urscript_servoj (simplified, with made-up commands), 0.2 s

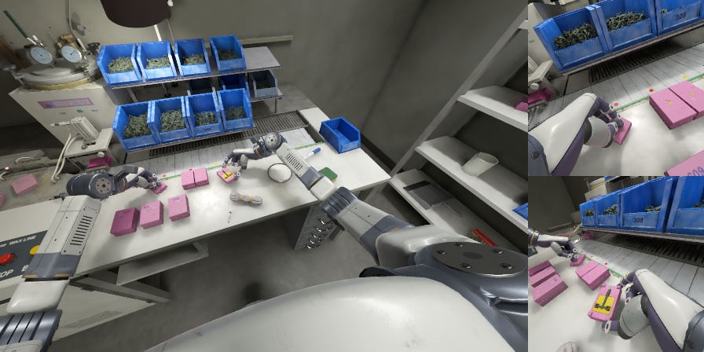R joints 41 18 -29 66 80 -65 -1, 626 -47 788, -34 66 -67, 89 45 -1, 44, tips 14 9 124, 14 91 124, 6 45 62, -10 43 56, -22 42 51. L joints 32 34 -24 84 48 -60 24, 654 244 777, 3 -37 -93, -100 -1 -3, 0, tips 14 -58 114, 22 -52 123, 4 -43 116, -10 -43 56, -22 -42 51. Torso joints 623. Base. Camera 123 -25 1331, 62 -20 -76, -31 -95 0
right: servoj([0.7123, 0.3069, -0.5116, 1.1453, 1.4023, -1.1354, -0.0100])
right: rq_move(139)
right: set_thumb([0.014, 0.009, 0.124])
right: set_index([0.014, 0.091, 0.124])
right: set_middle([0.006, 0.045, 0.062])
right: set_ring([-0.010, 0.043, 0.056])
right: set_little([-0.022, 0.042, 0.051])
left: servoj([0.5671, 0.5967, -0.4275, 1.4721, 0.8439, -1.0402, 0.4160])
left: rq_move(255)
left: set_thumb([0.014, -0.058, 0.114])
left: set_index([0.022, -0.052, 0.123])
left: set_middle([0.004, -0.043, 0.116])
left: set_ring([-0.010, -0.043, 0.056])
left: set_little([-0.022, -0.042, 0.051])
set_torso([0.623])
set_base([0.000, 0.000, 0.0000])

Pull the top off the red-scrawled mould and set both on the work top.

right: servoj([0.7133, 0.3064, -0.5114, 1.1429, 1.4031, -1.1357, -0.0110])
right: rq_move(179)
right: set_thumb([0.019, 0.055, 0.112])
right: set_index([0.020, 0.037, 0.110])
right: set_middle([0.006, 0.045, 0.063])
right: set_little([-0.021, 0.041, 0.051])
left: servoj([0.5684, 0.5939, -0.4295, 1.4684, 0.8411, -1.0419, 0.4171])
left: set_thumb([0.016, -0.049, 0.115])
left: set_index([0.023, -0.050, 0.123])
left: set_middle([0.005, -0.051, 0.122])
